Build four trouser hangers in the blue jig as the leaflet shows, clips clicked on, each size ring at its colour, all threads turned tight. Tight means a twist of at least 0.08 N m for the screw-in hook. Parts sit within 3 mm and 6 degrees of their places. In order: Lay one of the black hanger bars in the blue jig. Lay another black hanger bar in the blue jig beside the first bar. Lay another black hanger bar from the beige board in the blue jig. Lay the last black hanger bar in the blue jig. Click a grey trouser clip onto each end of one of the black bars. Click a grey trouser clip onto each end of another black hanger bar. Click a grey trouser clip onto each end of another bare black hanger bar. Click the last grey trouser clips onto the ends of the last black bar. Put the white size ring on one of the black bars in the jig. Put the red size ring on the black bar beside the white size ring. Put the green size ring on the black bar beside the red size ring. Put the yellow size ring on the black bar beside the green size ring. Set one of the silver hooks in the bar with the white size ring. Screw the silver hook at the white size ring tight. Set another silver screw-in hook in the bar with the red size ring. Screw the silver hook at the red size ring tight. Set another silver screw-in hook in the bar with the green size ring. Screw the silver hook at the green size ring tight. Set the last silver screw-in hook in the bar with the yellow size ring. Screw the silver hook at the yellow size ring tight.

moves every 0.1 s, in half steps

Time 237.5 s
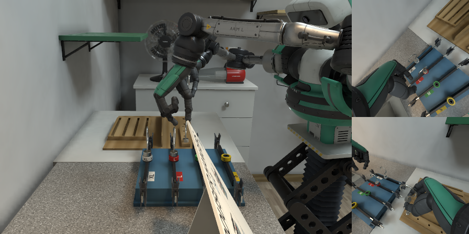C518 R511557497510582444402500482008t515531624i516562625m506545562r490543556l478542551e573538600 L502556424536593497593464492009t515470624i515436626m506456575r490460566l478460559e579508376

R510494404 L539494422500462500500e557510458
R509508406500498500500 L539492422500462500500e558514460
R509514408 L539486422498464500500
R510520412 L539482422498464500500
R510524414 L539478422498464500500
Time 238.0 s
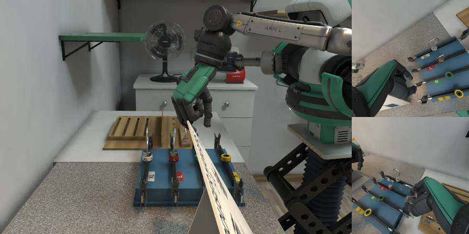C518 R514559471511582444402500481008t515531624i516562625m506545562r490543556l478542551e558540585 L513553402534594510590465526009t515470624i515436626m506456575r490460566l478460559e593512366

R509532418 L539474424498462500500
R511536419e467514439 L538470426498462500500
R509542418498498500500e469514435 L535468429500464500500
R510546414 L533468433500468500500
R510552414 L530470438498470500500
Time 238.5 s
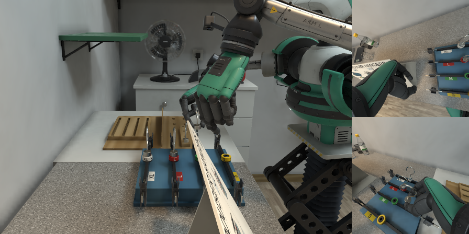C518 R517570449512582444402500480008t515531624i516562625m506545562r490543556l478542551e549544568 L522546385529594520578465552009t515470624i515436626m506456575r490460566l478460559e604518361

R509548418 L527470444498472500500
R507532442500500502500 L519482463498480500500
R505518471 L512490480
R501504492 L505494495498498500500
R500502498 L502496500500498500500
